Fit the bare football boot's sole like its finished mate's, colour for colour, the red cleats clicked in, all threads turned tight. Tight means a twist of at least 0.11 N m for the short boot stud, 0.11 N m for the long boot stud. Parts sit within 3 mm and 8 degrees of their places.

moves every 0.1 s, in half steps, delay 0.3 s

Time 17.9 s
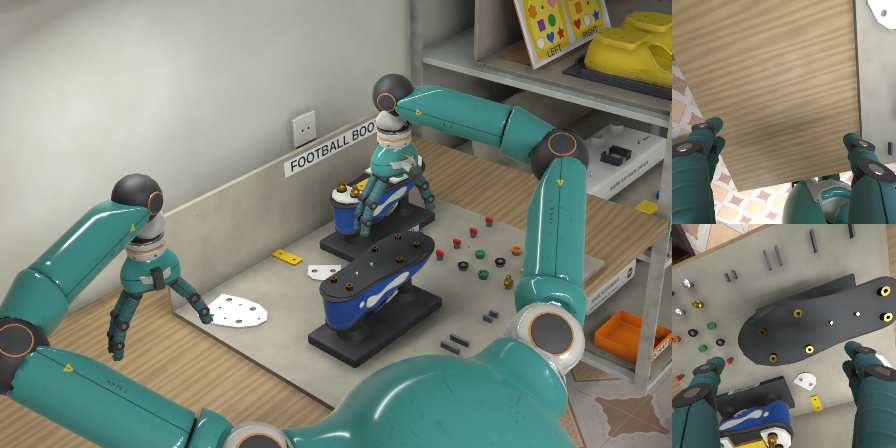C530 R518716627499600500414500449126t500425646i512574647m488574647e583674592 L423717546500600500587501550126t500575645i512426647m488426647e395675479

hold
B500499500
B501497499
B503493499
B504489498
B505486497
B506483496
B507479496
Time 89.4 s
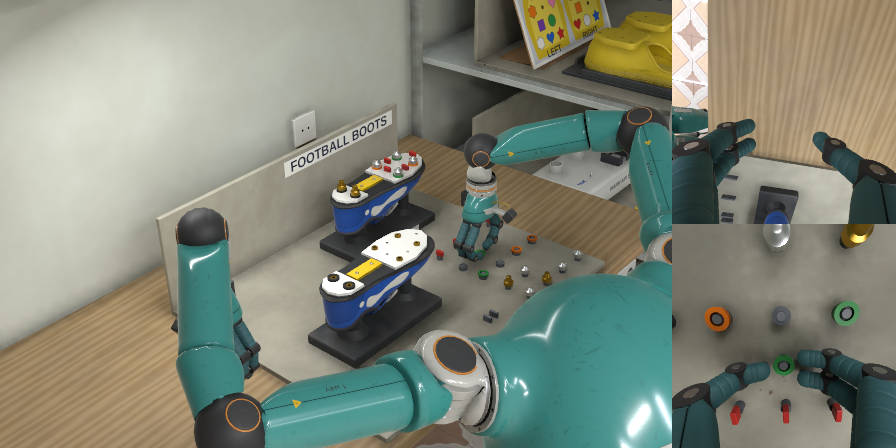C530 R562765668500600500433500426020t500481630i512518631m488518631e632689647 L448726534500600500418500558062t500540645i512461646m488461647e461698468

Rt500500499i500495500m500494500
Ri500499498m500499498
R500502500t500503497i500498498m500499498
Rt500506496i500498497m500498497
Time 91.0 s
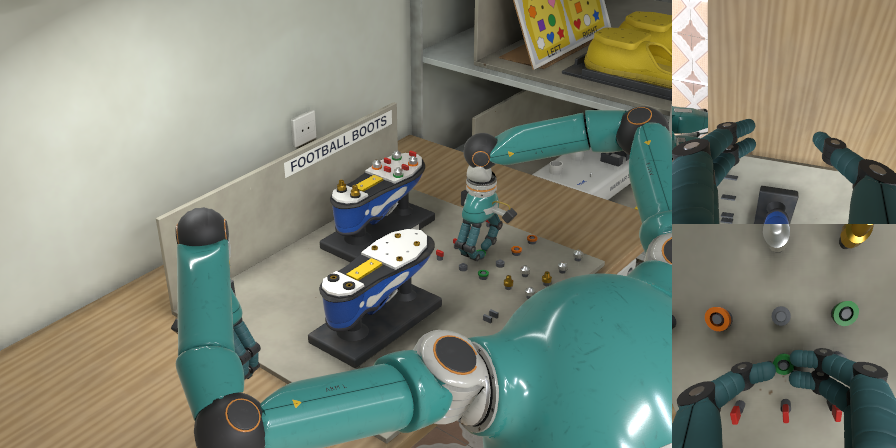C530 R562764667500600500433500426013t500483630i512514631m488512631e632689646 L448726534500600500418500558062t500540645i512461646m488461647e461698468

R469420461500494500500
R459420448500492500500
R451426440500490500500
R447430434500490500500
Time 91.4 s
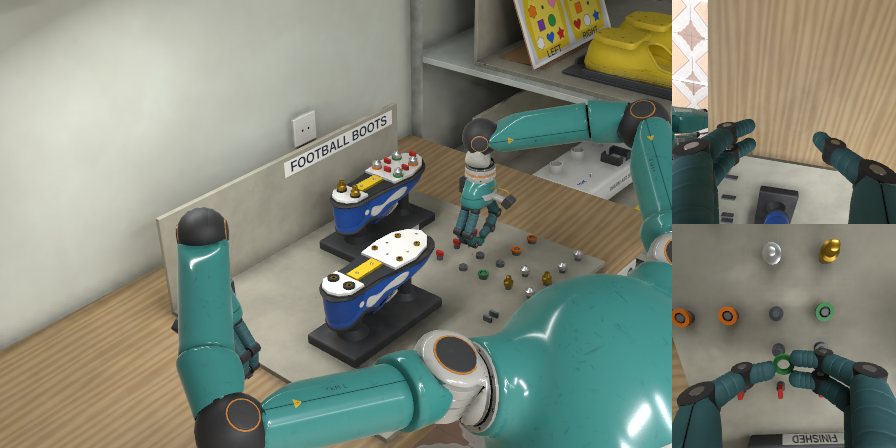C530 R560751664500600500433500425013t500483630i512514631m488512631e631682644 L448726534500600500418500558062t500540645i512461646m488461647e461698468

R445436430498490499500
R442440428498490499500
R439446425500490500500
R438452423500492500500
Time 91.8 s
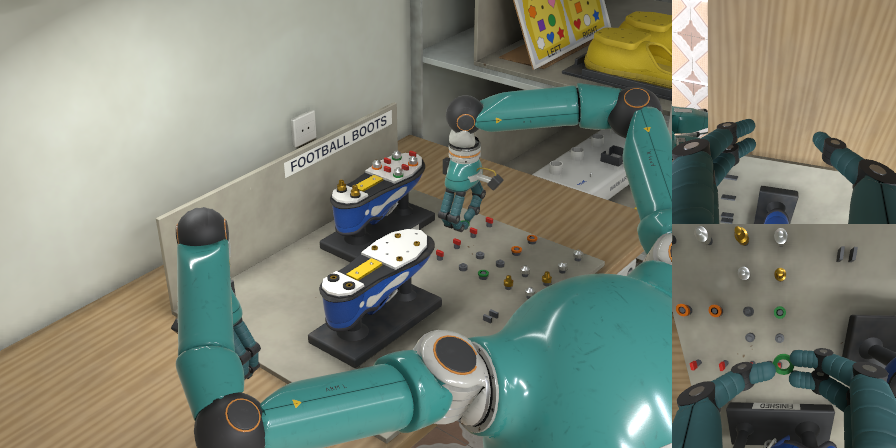C530 R549735651500600500439500421013t500483630i512514631m488512631e622675640 L448726534500600500418500558062t500540645i512461646m488461647e461698468

R438460420500492500500e438470465
R435468417500490500500
R437482421499490502500
R442502428499490502500
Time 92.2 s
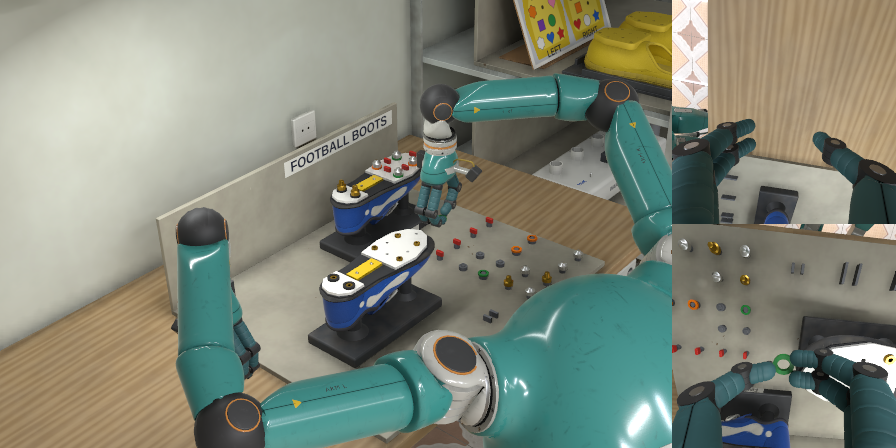C530 R536724634501600500445500417013t500483630i512514631m488512631e609668633 L448726534500600500418500558062t500540645i512461646m488461647e461698468

R452522444500492500500
R469536461500494500500
R485540481499496502500
R493532492
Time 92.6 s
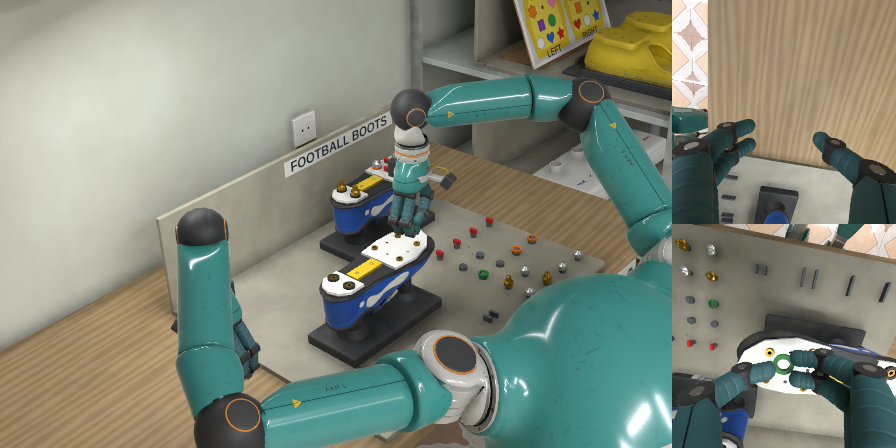C530 R523722617500600500451500413013t500483630i512514631m488512631e596667627 L448726534500600500418500558062t500540645i512461646m488461647e461698468

R498520499500498500500
hold
hold
hold
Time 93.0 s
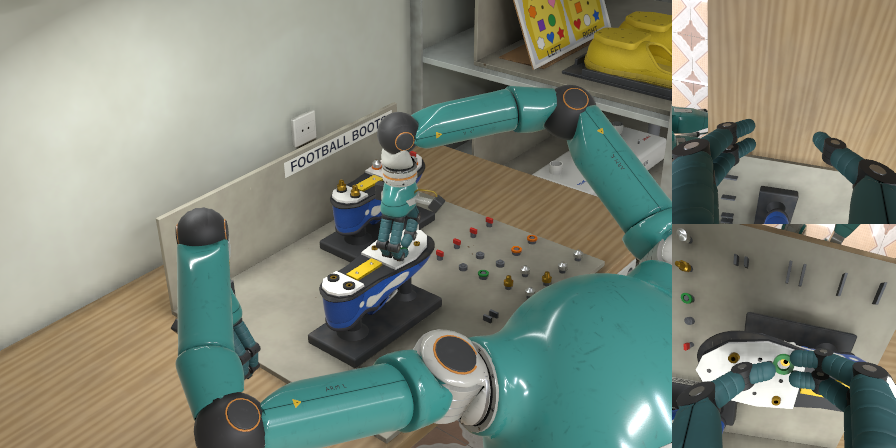C530 R520729613500600500453500412013t500483630i512514631m488512631e593669627 L448726534500600500418500558062t500540645i512461646m488461647e461698468

R500500500
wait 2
R496502502
R492504501
R494506501
R497506500
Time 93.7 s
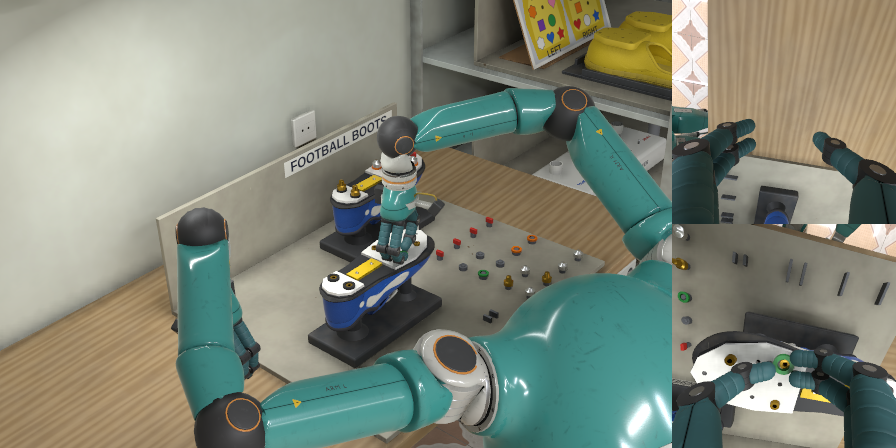C530 R519730613500600500454500411013t500483630i512514631m488512631e593670627 L448726534500600500418500558062t500540645i512461646m488461647e461698468

R500506500
R500504500
R500504500
hold
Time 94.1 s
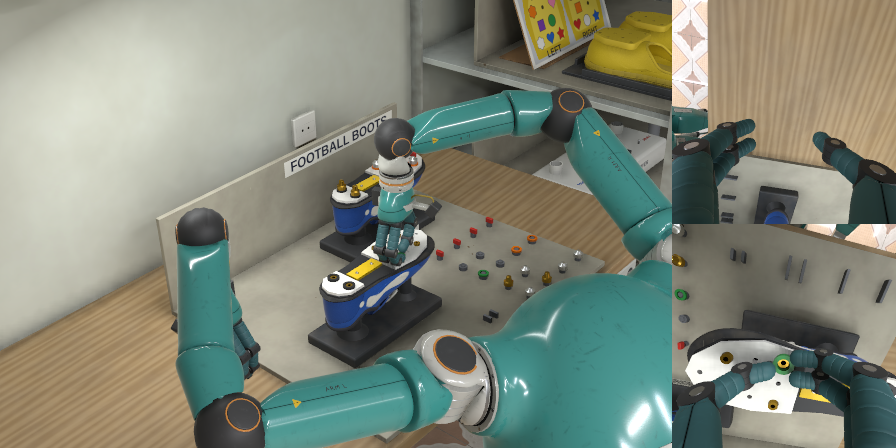C530 R518731614500600500454500411013t500483630i512514631m488512631e592670627 L448726534500600500418500558062t500540645i512461646m488461647e461698468

hold
hold
Rt500503498i500498499m500498499
Rt500500499i500499500m500499500
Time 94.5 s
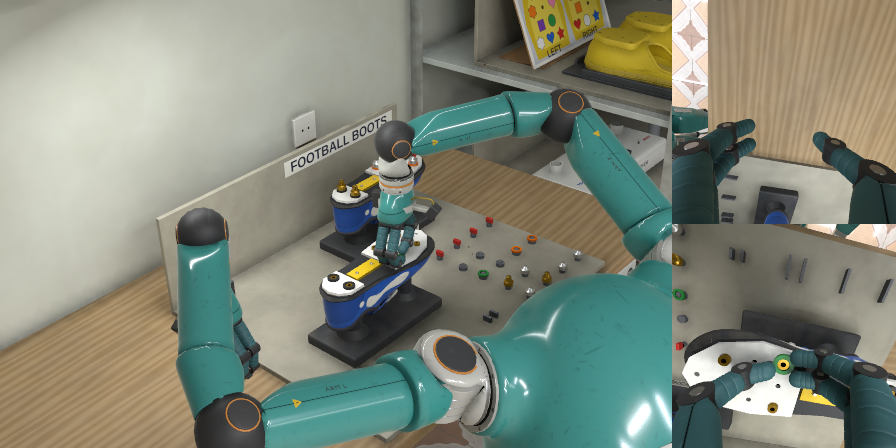C530 R518732613500600500454500411013t500483630i512514631m488512631e592671627 L448726534500600500418500558062t500540645i512461646m488461647e461698468

Rt500498500i500502500m500502500
Rt500497500i500503500m500503500
Rt500495500i500506500m500507500
Rt500497500m500507500
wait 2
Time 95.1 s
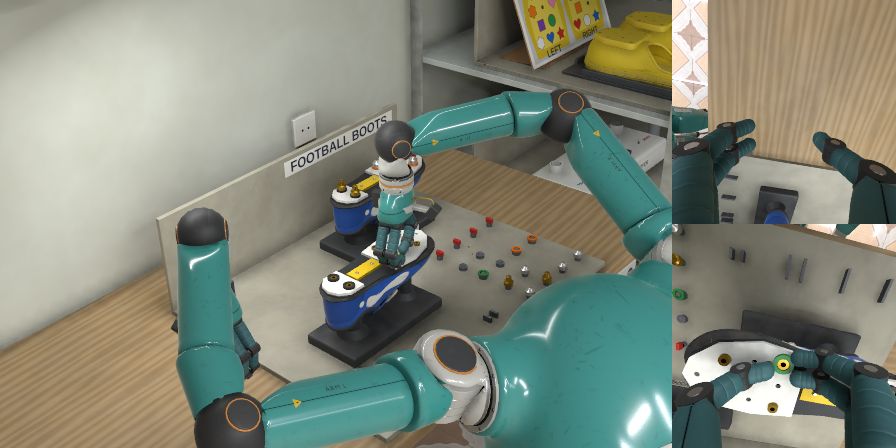C530 R518732613500600500454500411015t500482630i512515631m488513631e592671627 L448726534500600500418500558062t500540645i512461646m488461647e461698468

hold
hold
hold
hold
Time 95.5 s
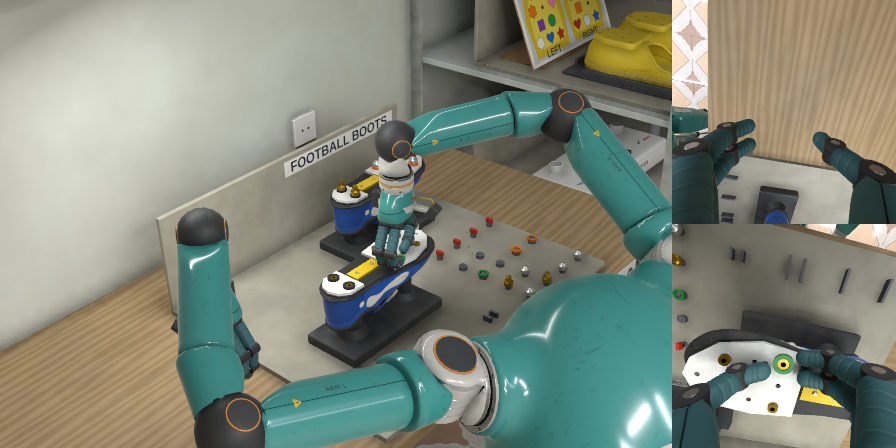C530 R518732613500600500454500411024t500478630i512520631m488520631e592671627 L448726534500600500418500558062t500540645i512461646m488461647e461698468

R500484500t500499500i500501500m500501500
R503466502
R517454513500504500500
R534456531500508500500
R557474551500510500500
R573498563500514500500
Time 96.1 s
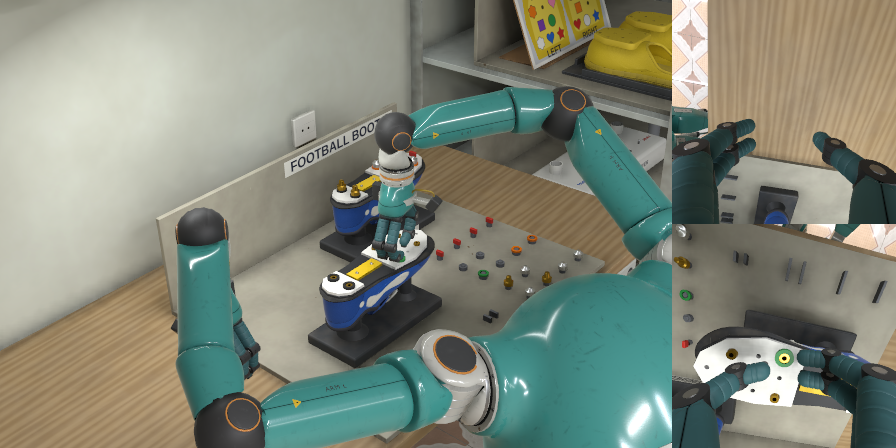C530 R519727614500600500454500411026t500478630i512520631m488521631e592669627 L448726534500600500418500558062t500540645i512461646m488461647e461698468

R579518571500518500500e581502532
R578528569500518500500
R577534567500516500500
R576540565501516498500
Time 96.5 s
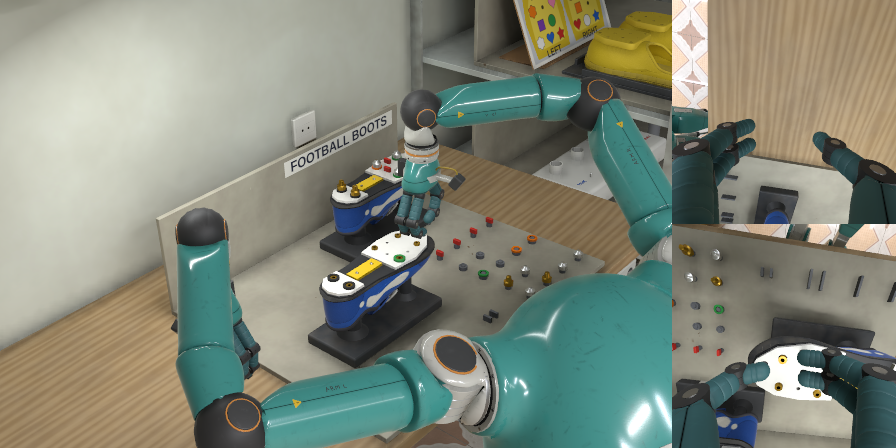C530 R534724628500600500444500417026t500478630i512521631m488521631e609668633 L448726534501600500418500558062t500540645i512461646m488461647e461698468

R573544566501518498500
R574546564500518500500
R573548563498518499500
R571550562500516500500
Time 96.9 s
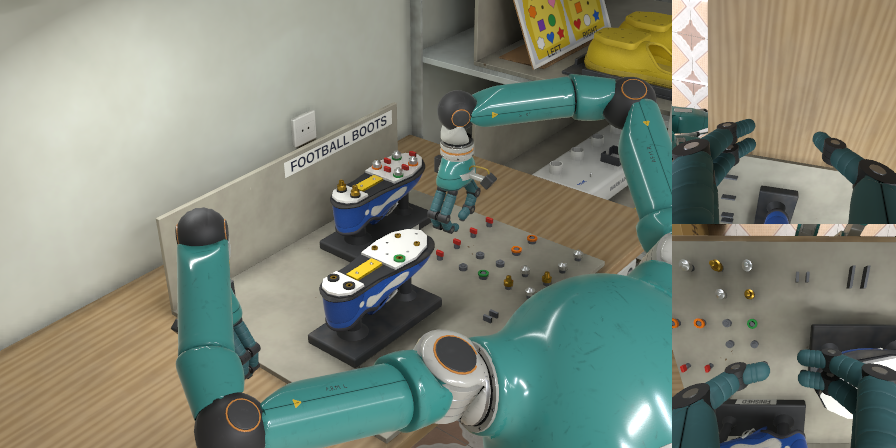C530 R549731640500600500435500424026t500478630i512521631m488521631e622671638 L448726534501600500418500558062t500540645i512461646m488461647e461698468

R568554562500516500500e556524505
R569554561501518498500
R563552556501518498500
R556550548500516500500
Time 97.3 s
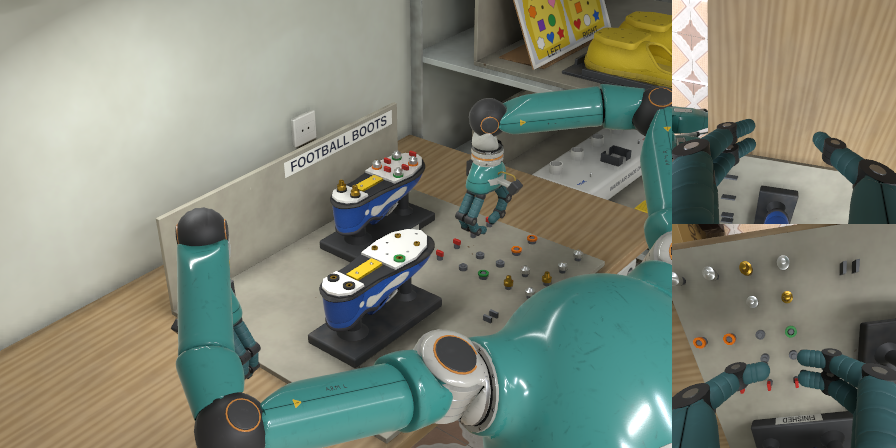C530 R566744656500600500425499434026t500478630i512521631m488521631e640679641 L448726534501600500418500558062t500540645i512461646m488461647e461698468

R544544538500514500500
R533538530501512498500
R521530519
R511520508
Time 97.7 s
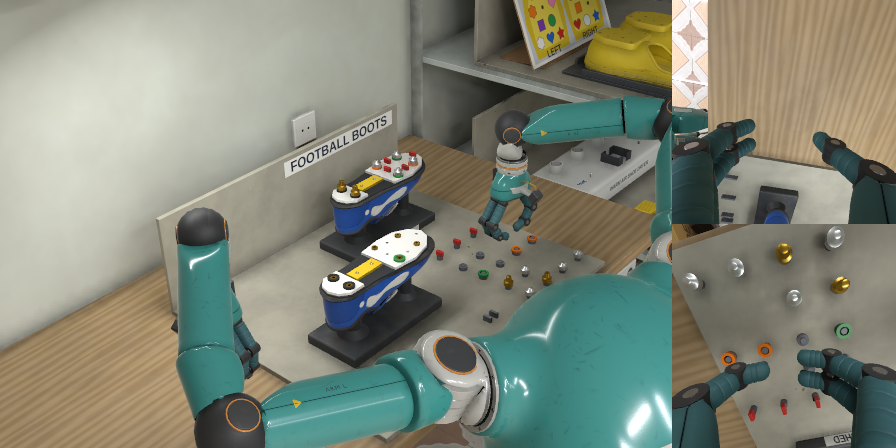C530 R578754667500600500417500444026t500478630i512521631m488521631e649684642 L448726534500600500418500558062t500540645i512461646m488461647e461698468

R505510504
hold
hold
hold
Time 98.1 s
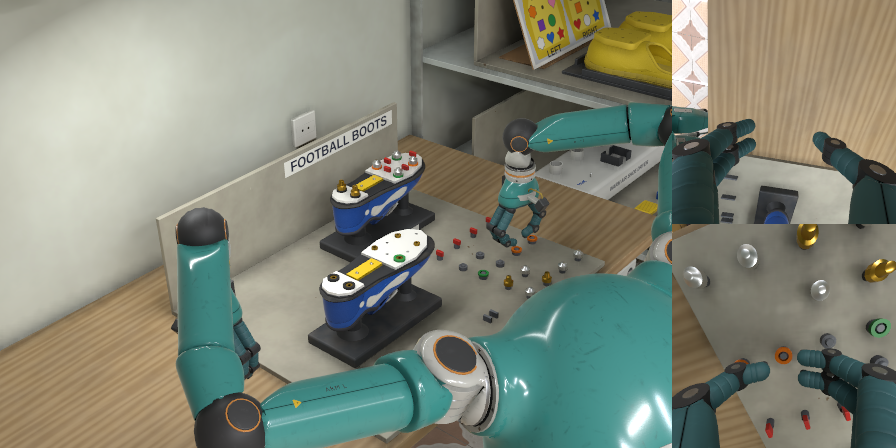C530 R582759669500600500416500446026t500478630i512521631m488521631e650686642 L448726534500600500418500558062t500540645i512461646m488461647e461698468

hold
R497518500
R499534502
R500530500
R500516500
R500508500
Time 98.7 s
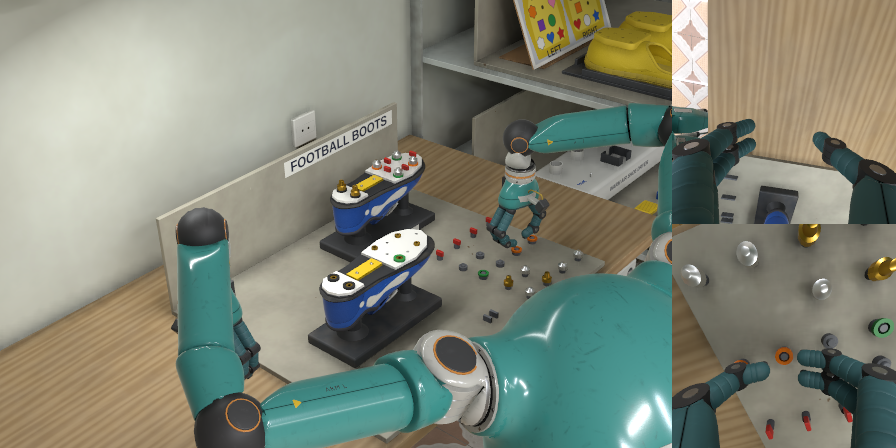C530 R581762670500600500416500446026t500478630i512521631m488521631e650688643 L448726534500600500418500558062t500540645i512461646m488461647e461698468

hold
hold
hold
hold
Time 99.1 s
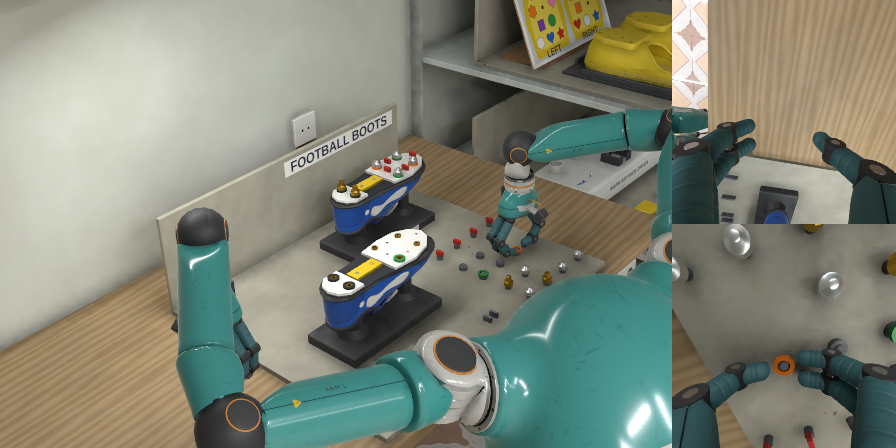C530 R581765670500600500416500446026t500478630i512521631m488521631e649688643 L448726534500600500418500558062t500540645i512461646m488461647e461698468

Rt500506500i500495500m500494500
hold
Ri500495500m500494500
Rt500503500i500494500m500494500
Rt500502500i500495500m500494500
Rt500503500i500494500m500494500
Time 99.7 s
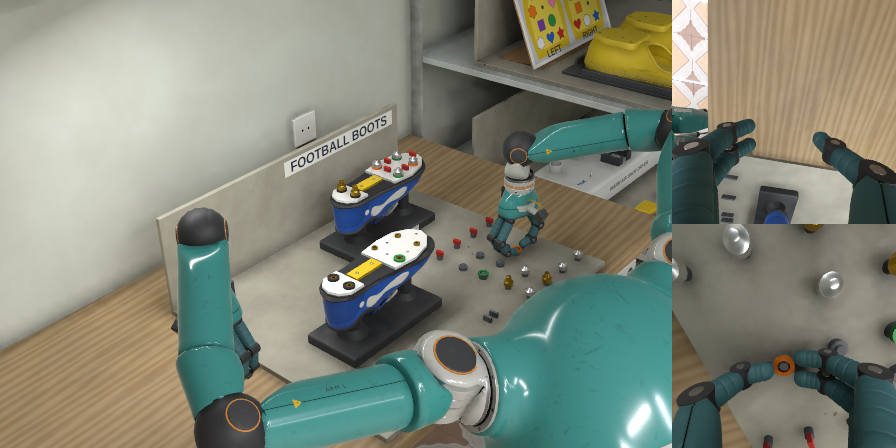C530 R581765670500600500416500446016t500483630i512516631m488516631e649688643 L448726534500600500418500558062t500540645i512461646m488461647e461698468

Rt500500499i500499499m500499499
Rt500502498i500498498m500498498
Rt500504497i500496497m500496497
Rt500505497m500496497
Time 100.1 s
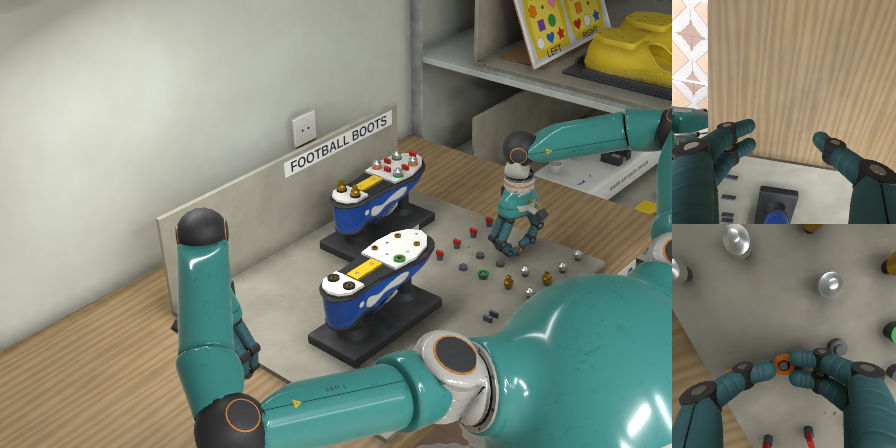C530 R581765670500600500416500446012t500484630i512513632m488512632e649688643 L448726534500600500418500558062t500540645i512461646m488461647e461698468

Rt500506497i500495497m500495497
hold
Ri500495498
hold
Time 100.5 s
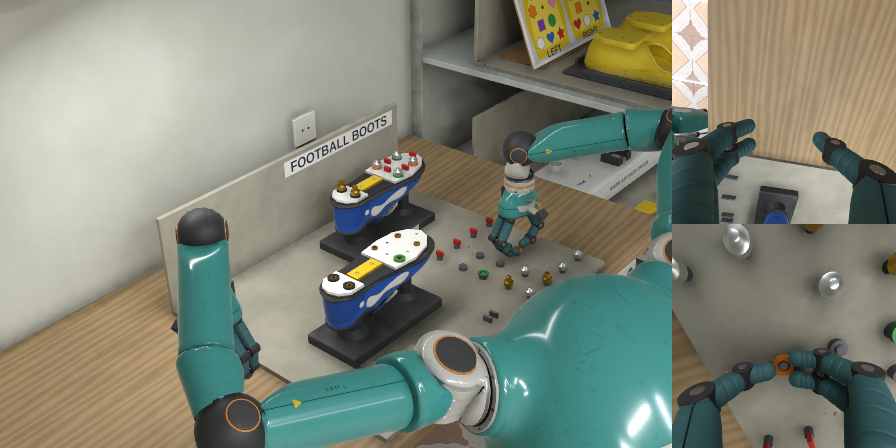C530 R581765670500600500416500446012t500484630i512513631m488512631e649688643 L448726534500600500418500558062t500540645i512461646m488461647e461698468

hold
R500498500
R500492500
R498478499
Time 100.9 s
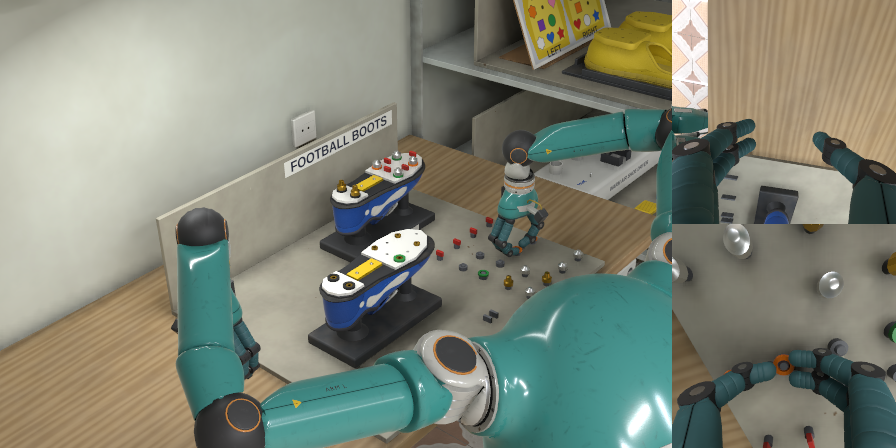C530 R581765670500600500416500446011t500484630i512513631m488512631e649688643 L448726534500600500418500558062t500540645i512461646m488461647e461698468

R494462498
R475444486499498502500e488474493
R456434472500496500500
R439432461500494500500
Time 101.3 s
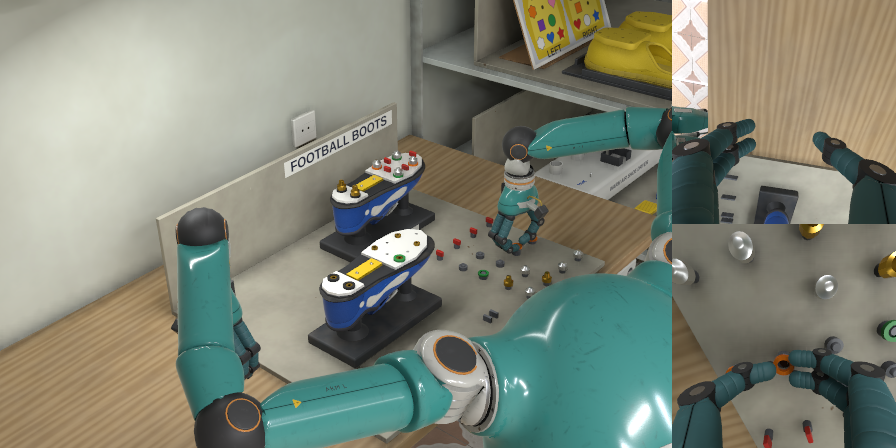C530 R581760669500600500416500446011t500484630i512513631m488512631e650687643 L448726534500600500418500558062t500540645i512461646m488461647e461698468

R430436454500492500500
R424442452500492500500
R420444449500492500500
R417450447500492500500e428468488
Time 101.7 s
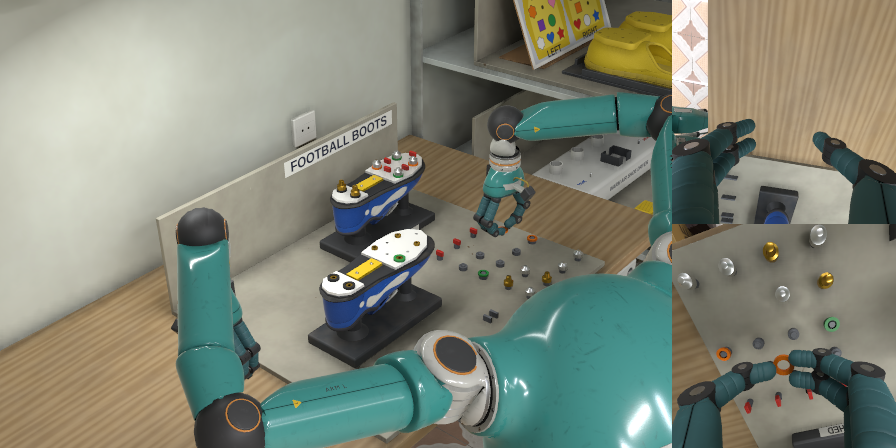C530 R571748663500600500418500443011t500484630i512513631m488512631e644682642 L448726534500600500418500558062t500540645i512461646m488461647e461698468

R416452446500492500500e424470485
R416456446500492500500e422474481
R416460446500490500500
R416462446499490502500
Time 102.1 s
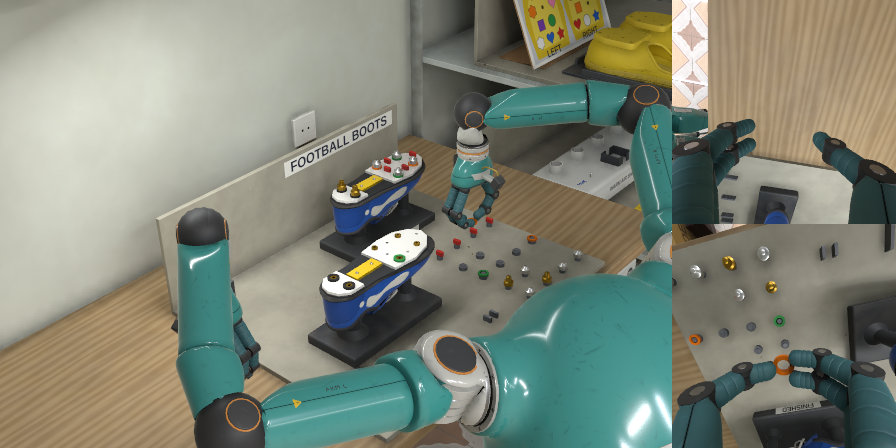C530 R551735650500600500422500438011t500484630i512513631m488512631e625674640 L448726534500600500418500558062t500540645i512461646m488461647e461698468

R414466444499492502500
R411472445500492500500
R411478445500492500500
R416490446500492500500
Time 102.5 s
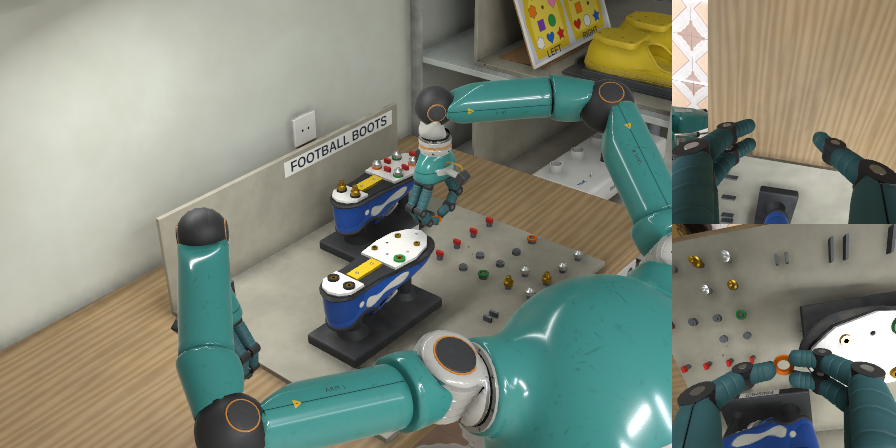C530 R532726638500600500426500433011t500484630i512513631m488512631e607670634 L448726534500600500418500558062t500540645i512461646m488461647e461698468

R426502451500492500500
R444518465500494500500
R461528475500494503500
R480530487
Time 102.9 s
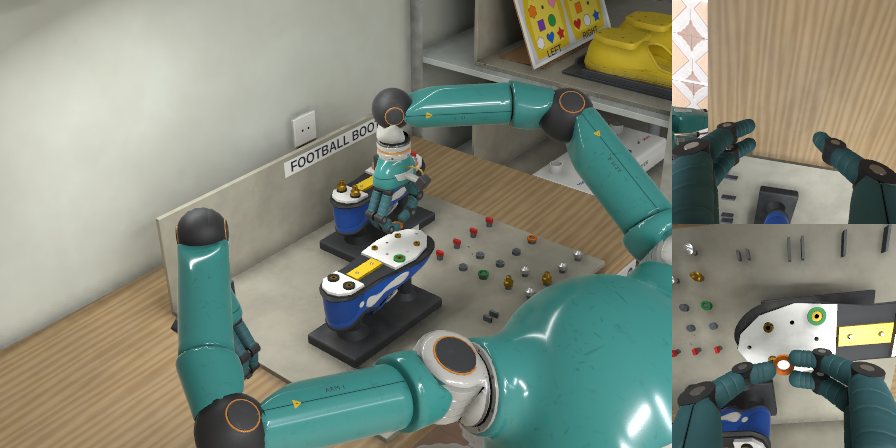C530 R514724626501600500430501428011t500484630i512513631m488512631e589671626 L448726534500600500418500558062t500540645i512461646m488461647e461698468

R492522497
R497512500
R500504500
hold
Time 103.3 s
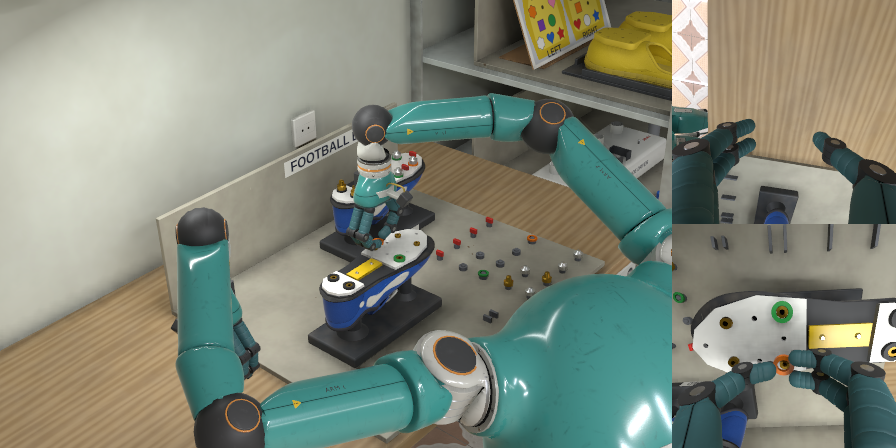C530 R509729623500600500432500426011t500484630i512513631m488512631e584674624 L448726534500600500418500558062t500540645i512461646m488461647e461698468

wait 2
R495504504
R491506508
R494506505
R499506502
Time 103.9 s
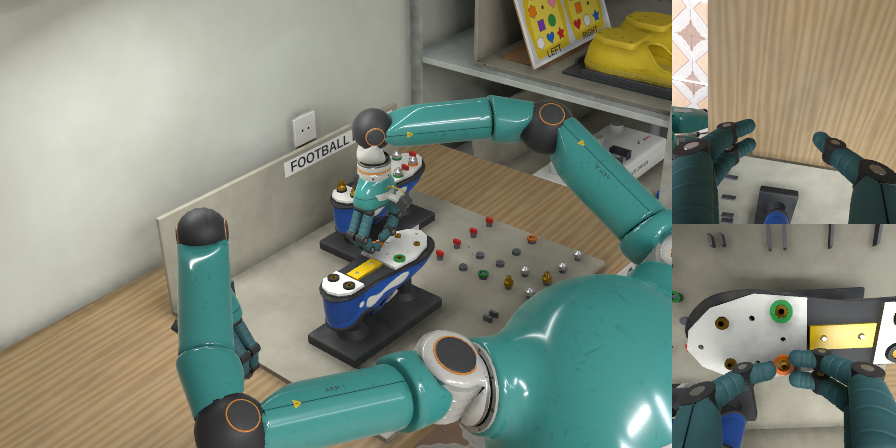C530 R509730623500600500432500427011t500484630i512513631m488512631e584674624 L448726534500600500418500558062t500540645i512461646m488461647e461698468

R500506500
R500504500
R500504500
hold
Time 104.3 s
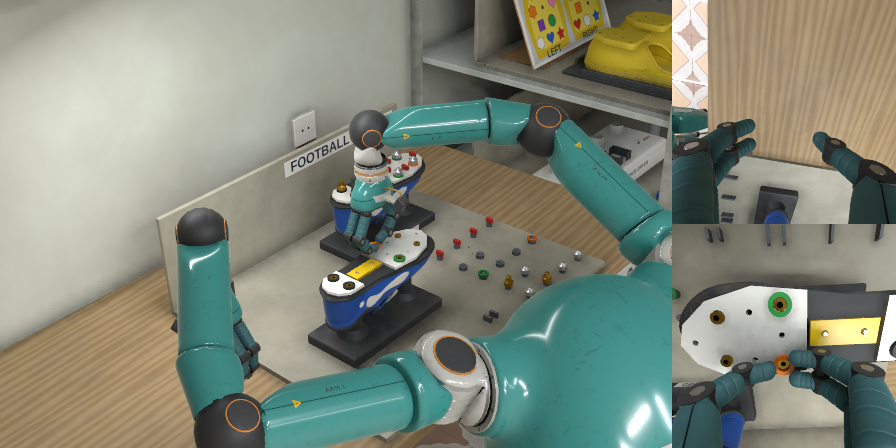C530 R508731624500600500432500426011t500484630i512513631m488512631e583675624 L448726534500600500418500558062t500540645i512461646m488461647e461698468

hold
Rt500504498i500496498m500496498
Rt500501499i500499499m500499499
Rt500499500i500501500m500501500
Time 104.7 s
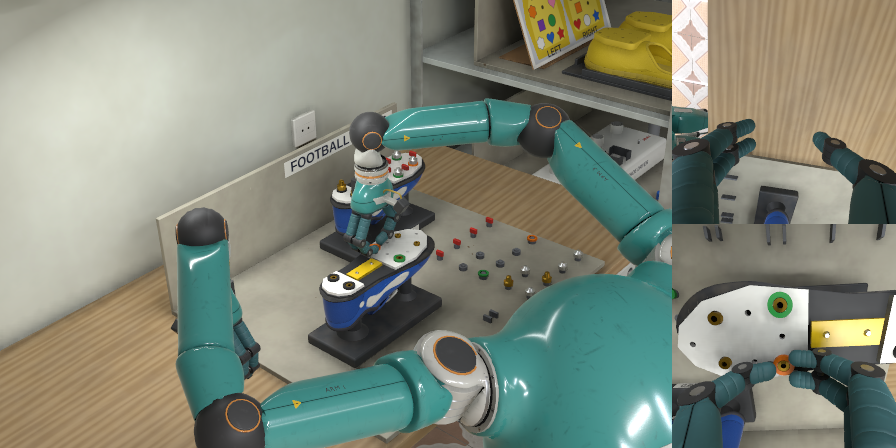C530 R508732624500600500432500426011t500484630i512513631m488512631e583676624 L448726534500600500418500558062t500540645i512461646m488461647e461698468

Rt500498500i500502500m500502500
Rt500496500i500504500m500504500
Rt500495500i500507500m500508500
Rt500497500m500506500
hold
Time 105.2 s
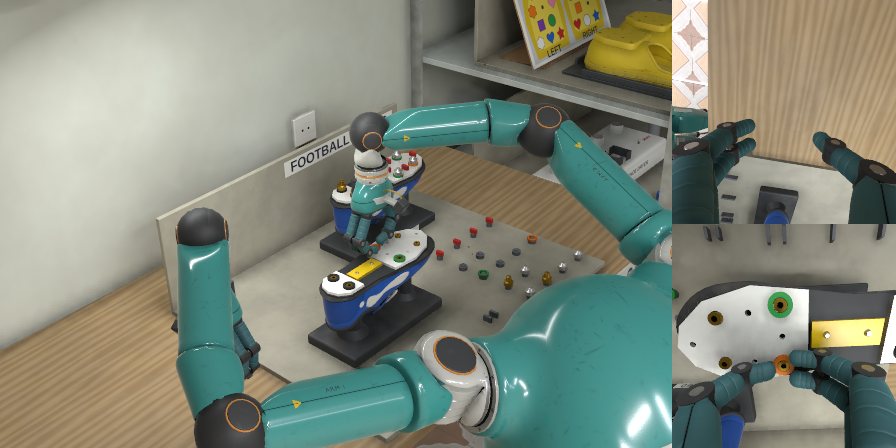C530 R508732624500600500432500426013t500483630i512513631m488513631e583676624 L448726534500600500418500558062t500540645i512461646m488461647e461698468

hold
hold
hold
hold
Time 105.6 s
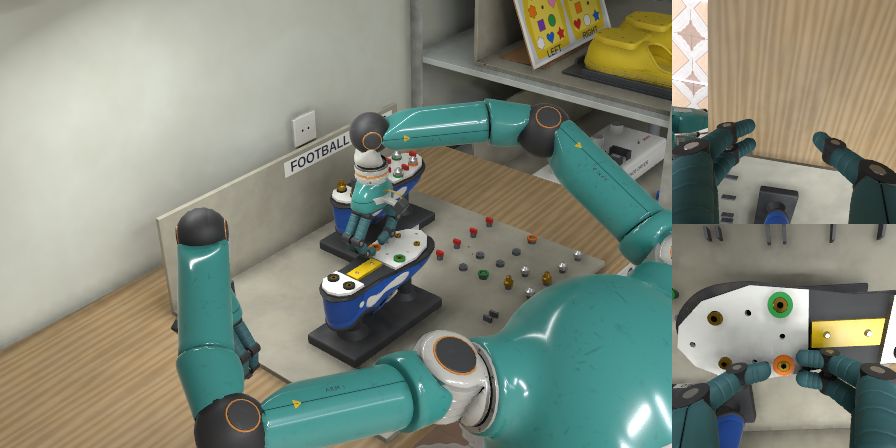C530 R508732624500600500432500426024t500479630i512520631m488520631e583676624 L448726534500600500418500558062t500540645i512461646m488461647e461698468

R500484500t500499500m500501500
R505468504
R525466517
R549472532i500501499
R572486547e567480534
R585500557e582486540
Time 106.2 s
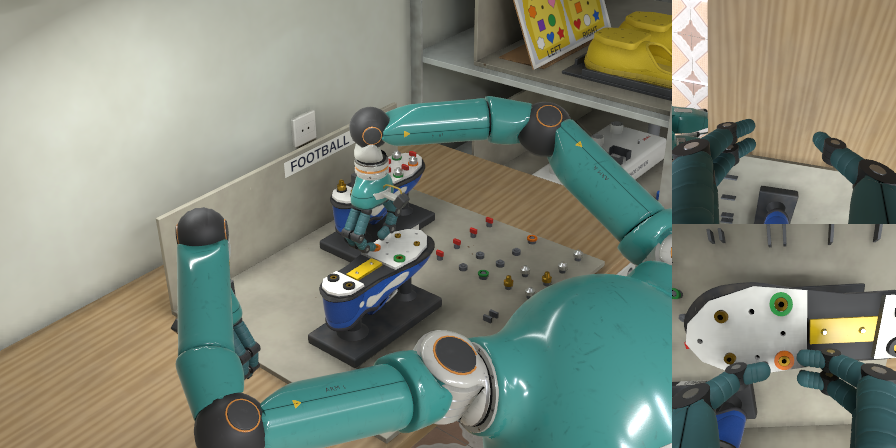C530 R509728624500600500432500426025t500478630i512520631m488520631e585673624 L448726534500600500418500558062t500540645i512461646m488461647e461698468

R589510561e588496542
R592516560e586504538
R591520559
R589524561
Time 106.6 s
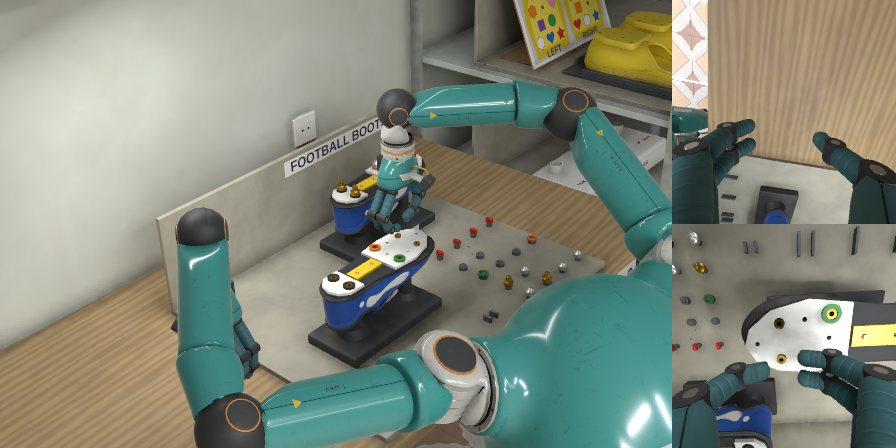C530 R522725634499600500432500427026t500478630i512521630m488521631e597671630 L448726534501600500418500558062t500540645i512461646m488461647e461698468

R589528561
R588530560
R586532558
R586534558
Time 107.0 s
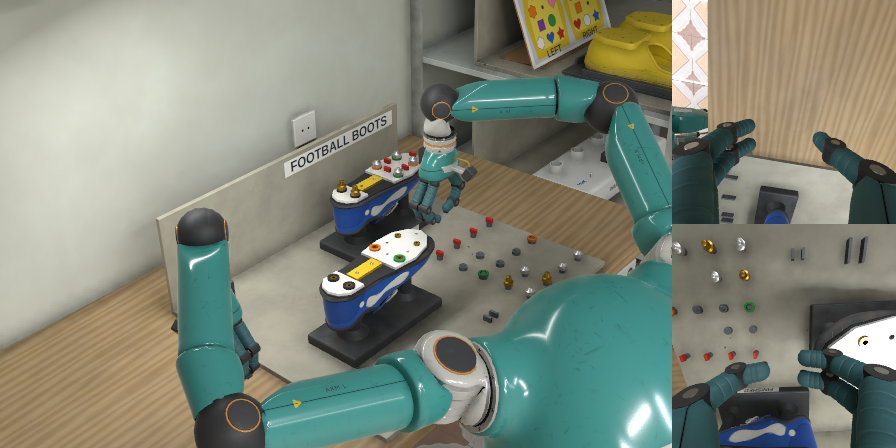C530 R542729647499600500432500426026t500478630i512521630m488521631e617673638 L448726534501600500418500558062t500540645i512461646m488461647e461698468

R588536557e569520505
R586538556e566518500
R583542556
R582548555
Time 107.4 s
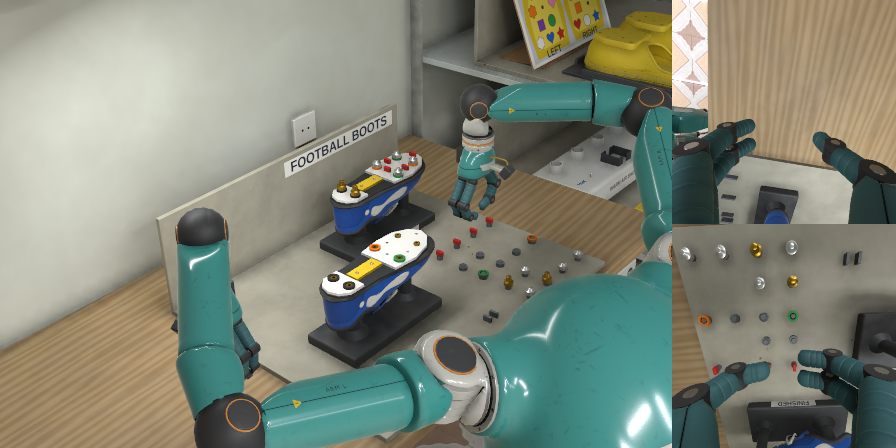C530 R563737661499600500432499426026t500478630i512521630m488521631e638679642 L448726534501600500418500558062t500540645i512461646m488461647e461698468

R575550550
R564550541
R549546532
R533542523
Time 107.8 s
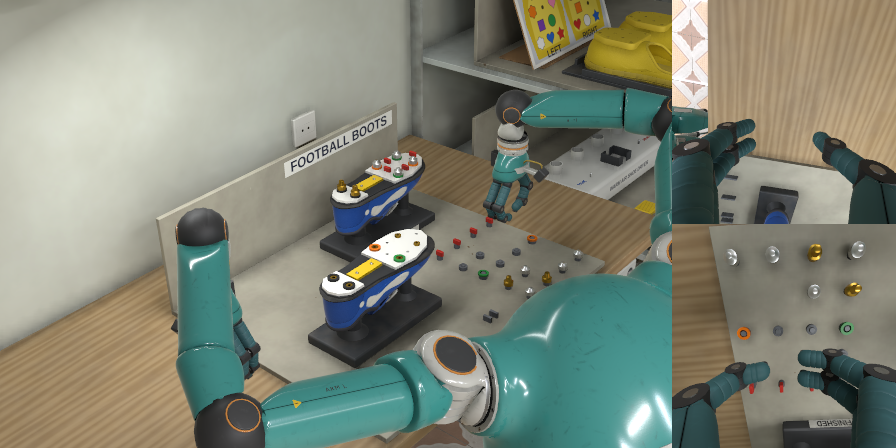C530 R581747673499600500432500426026t500478630i512521630m488521631e651685642 L448726534501600500418500558062t500540645i512461646m488461647e461698468

R517534513
R508524506
R503512502
hold
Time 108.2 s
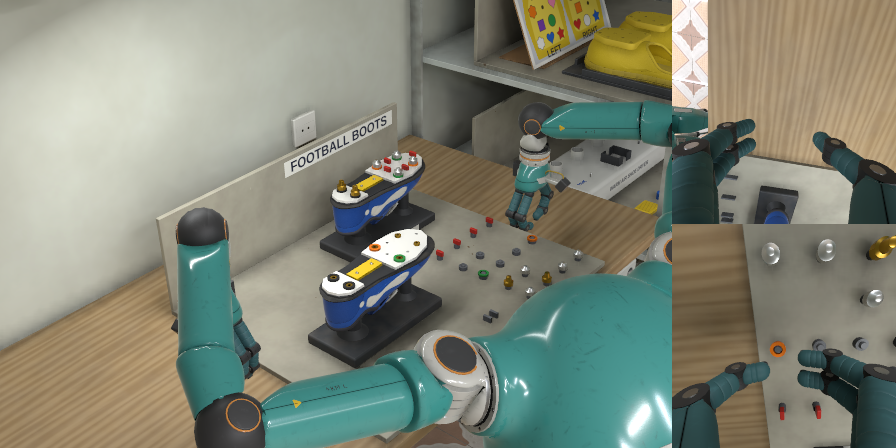C530 R591757680500600500432500426026t500478630i512521630m488521631e655689642 L448726534500600500418500558062t500540645i512461646m488461647e461698468

hold
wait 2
R498516499
R498532499
R500530500
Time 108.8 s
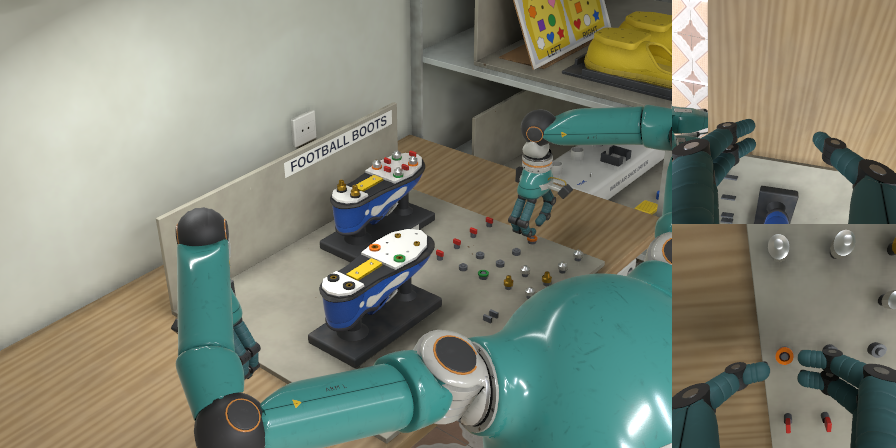C530 R592759680500600500432500426026t500478630i512521630m488521631e656690642 L448726534500600500418500558062t500540645i512461646m488461647e461698468

R500516500
R500506500
R500504500
hold
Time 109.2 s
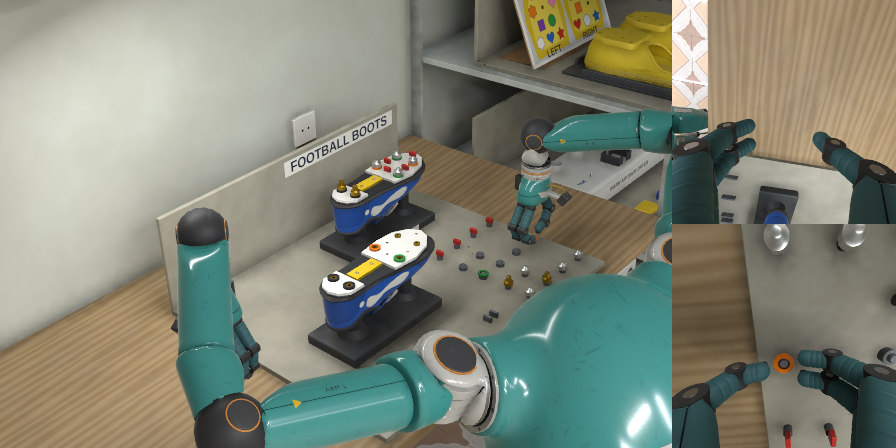C530 R591764680500600500432500426026t500478630i512521630m488521631e655691643 L448726534500600500418500558062t500540645i512461646m488461647e461698468

hold
hold
Rt500505500i500495500m500494499
hold
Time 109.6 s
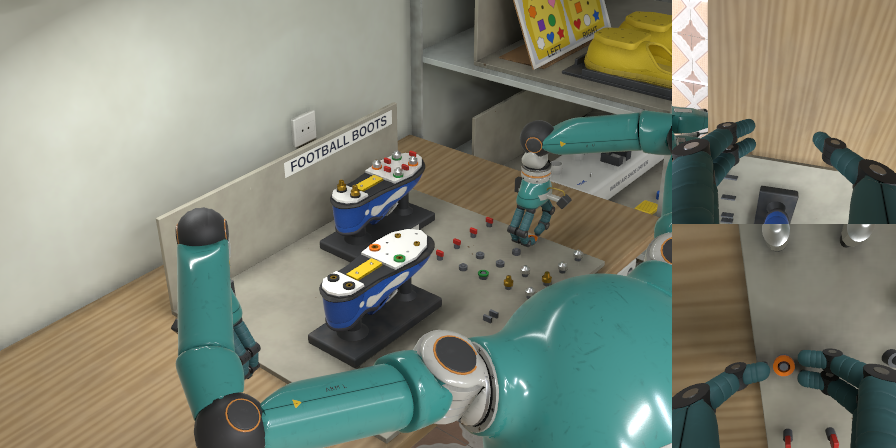C530 R591765680500600500432500426026t500478630i512521630m488521631e655692643 L448726534500600500418500558062t500540645i512461646m488461647e461698468

Rt500505500
Rt500503500i500495500m500495500
Rt500503500m500495500
Rt500503500i500495500m500495500
R500500500t500499499i500500501m500499499
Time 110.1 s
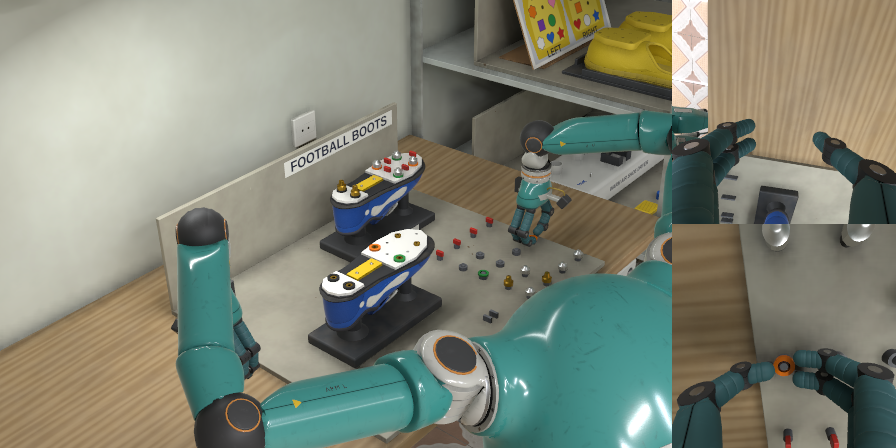C530 R591765680500600500432500426015t500483630i512516630m488515630e655692643 L448726534500600500418500558062t500540645i512461646m488461647e461698468

Rt500501498i500499499m500498498
Rt500503497i500497498m500497498
Rt500505497m500497498
Rt500505498i500496498
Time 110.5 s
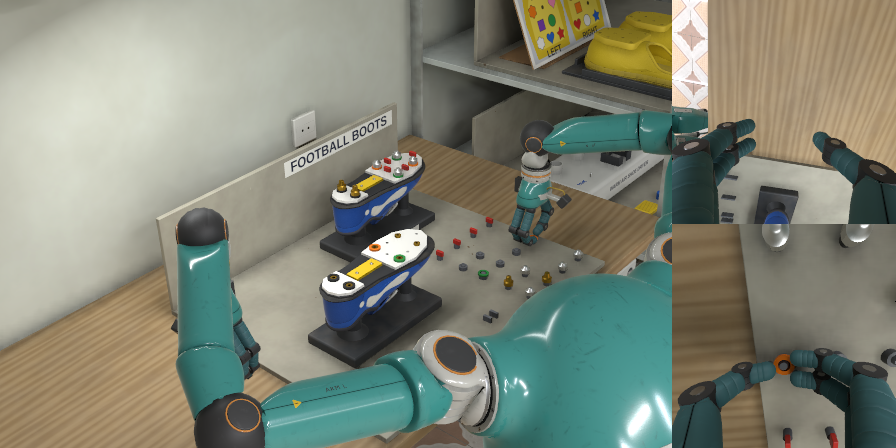C530 R591765680500600500432500426013t500483629i512514631m488513631e655692643 L448726534500600500418500558062t500540645i512461646m488461647e461698468

Rm500497499
Rt500504498i500497498
hold
hold
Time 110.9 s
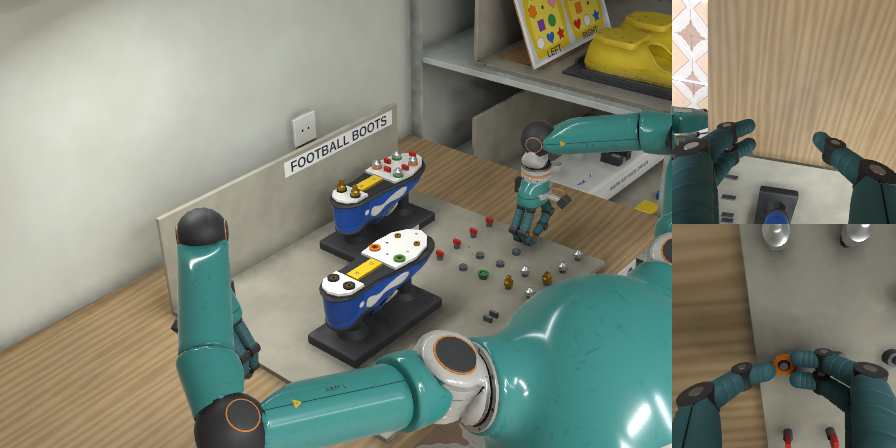C530 R591765680500600500432500426013t500483629i512514631m488513630e655692643 L448726534500600500418500558062t500540645i512461646m488461647e461698468

R500496500
R500492500e496492499
R500482500e497488498
R495472496
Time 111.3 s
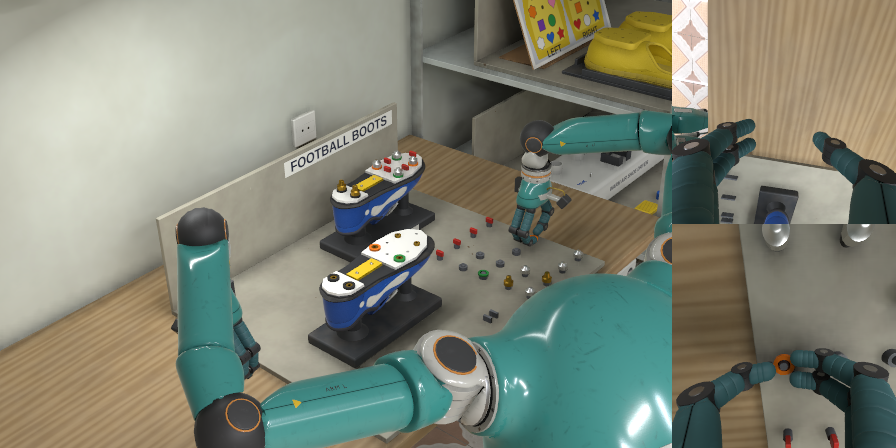C530 R591765680500600500432500426013t500483629i512514631m488513631e655692643 L448726534500600500418500558062t500540645i512461646m488461647e461698468

R484466485
R468462473
R452454458
R439448448
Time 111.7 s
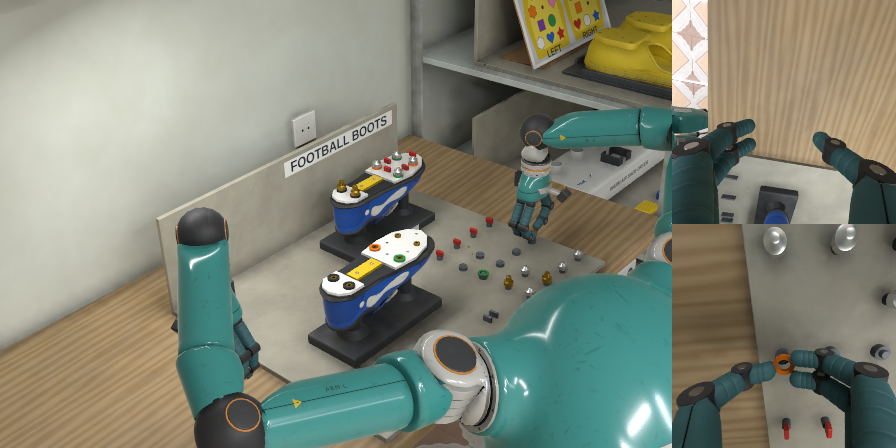C530 R591760680499600500432500427013t500483629i512514631m488513631e655690642 L448726534500600500418500558062t500540645i512461646m488461647e461698468

R432448441
R429450438e451466498
R427452437
R426452439
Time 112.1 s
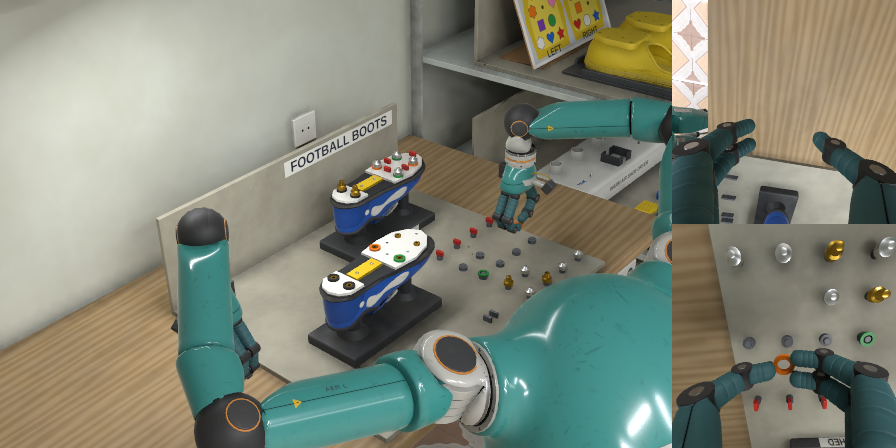C530 R578749668500600500432500427013t500483629i512514631m488513631e648684642 L448726534500600500418500558062t500540645i512461646m488461647e461698468

R426454439
R426456436
R426458436
R426460436e429468481
